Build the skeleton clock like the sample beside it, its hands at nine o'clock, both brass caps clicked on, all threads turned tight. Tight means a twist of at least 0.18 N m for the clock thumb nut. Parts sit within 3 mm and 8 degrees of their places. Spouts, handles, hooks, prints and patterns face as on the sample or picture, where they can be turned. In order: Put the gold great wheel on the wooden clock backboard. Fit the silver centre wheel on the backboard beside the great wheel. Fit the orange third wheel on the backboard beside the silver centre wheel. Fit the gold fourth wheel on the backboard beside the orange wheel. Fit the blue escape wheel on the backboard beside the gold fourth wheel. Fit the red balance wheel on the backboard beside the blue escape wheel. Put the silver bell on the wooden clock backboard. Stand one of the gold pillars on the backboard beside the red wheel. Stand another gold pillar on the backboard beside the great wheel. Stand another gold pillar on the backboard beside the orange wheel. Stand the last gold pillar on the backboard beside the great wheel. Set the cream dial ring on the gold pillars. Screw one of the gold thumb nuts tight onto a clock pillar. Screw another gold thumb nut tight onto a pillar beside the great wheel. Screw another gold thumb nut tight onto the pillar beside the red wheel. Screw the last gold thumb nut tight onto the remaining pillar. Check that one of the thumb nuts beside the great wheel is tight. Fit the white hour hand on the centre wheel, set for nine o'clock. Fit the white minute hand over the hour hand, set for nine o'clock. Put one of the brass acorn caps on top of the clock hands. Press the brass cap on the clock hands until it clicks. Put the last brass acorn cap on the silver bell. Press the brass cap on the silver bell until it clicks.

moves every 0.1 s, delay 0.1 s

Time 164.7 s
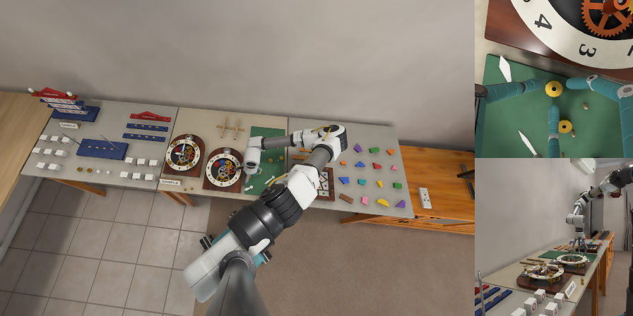C567 R516802344501600500533499595038t500475700i523513700m478512700e591683342 E461567

R500504499
hold
hold
Rt500506500i495497500m505497500
hold
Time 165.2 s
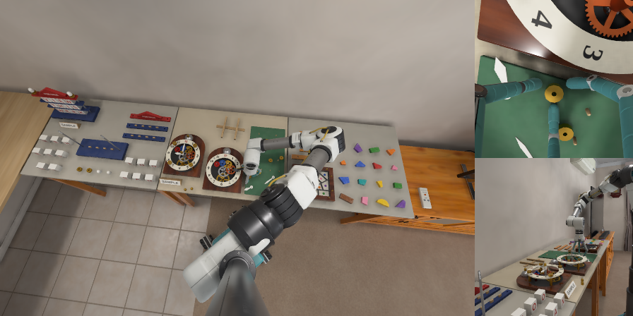C567 R516804344501600500533500595038t500475700i522513700m479512700e590684342 E461567

Rt500506500i495497500m505497500
Rt500506500i495497500m505497500
Rt500506500i495497500m505497500
Rt500506500i495497500m505497500
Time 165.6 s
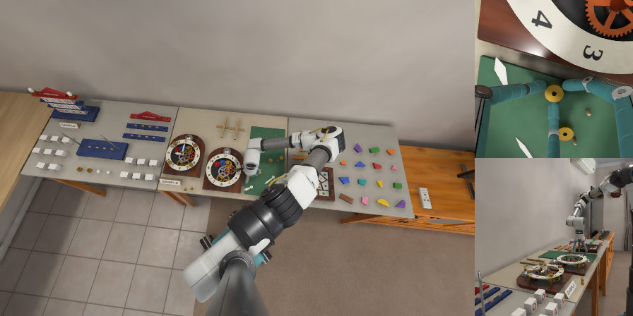C567 R516804344501600500533500595023t500483700i516510700m485509700e590684342 E461567

Rt500503498i496497498m504497498
Rt500506497i492495496m509495496
hold
Rm508496497
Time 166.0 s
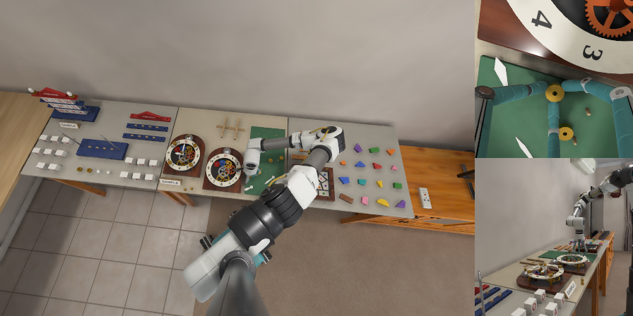C567 R516804344501600500533500595021t500484699i516509699m486508700e590684342 E461567

Ri492496498m507496498
hold
hold
R500492499500498500500t500509497i487492495m512493495
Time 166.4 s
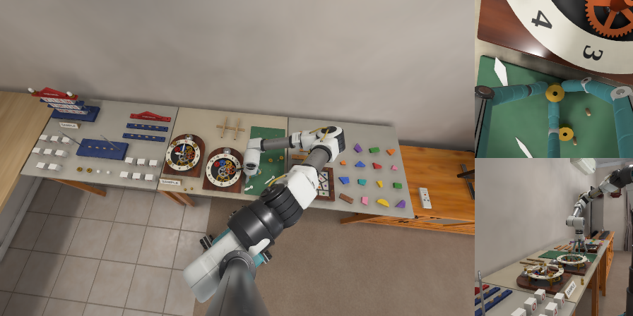C567 R516804344501600500533500595020t500485699i516509699m486508700e590684342 E461567

R499483499500495500500t500511497i485491495m514492495
R496470503500485500500i485491494m515492494
R492461507500474500500
R486458515500463500500
